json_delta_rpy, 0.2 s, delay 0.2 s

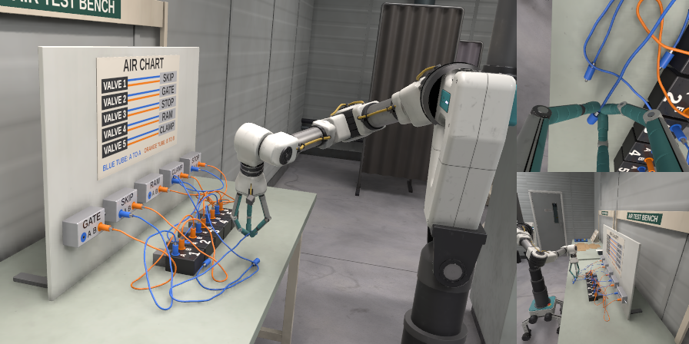R 473 -301 85, 5 -30 -95, 96 -25 13, 1, tips 0 -11 200, 2 2 200, -7 4 199. Base. Camera 183 948 607, 21 -94 -26, -97 -23 7

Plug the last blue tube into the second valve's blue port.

{"arm": {"grip": 0.00}}
